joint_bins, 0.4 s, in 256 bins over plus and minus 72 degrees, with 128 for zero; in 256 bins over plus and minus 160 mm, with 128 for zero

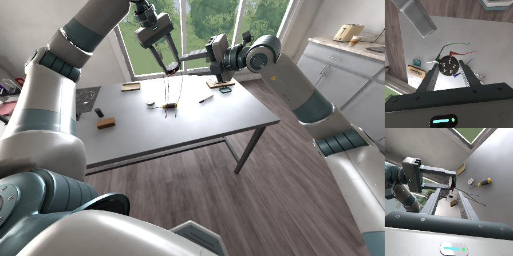R joints 77 7 -55 102 -110 53 -100, 591 256 1208, 20 93 -31, 27 -35 -89, 50. L joints 98 57 -64 98 97 -100 -79, 630 351 1176, 30 -22 -93, -78 50 -37, 60. Torso joints 670. Camera 130 35 1396, 63 28 -72, 40 -92 0

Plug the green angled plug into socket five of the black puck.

124 145 134 141 138 130 124 99 135 114 115 134 116 124 212 98 128
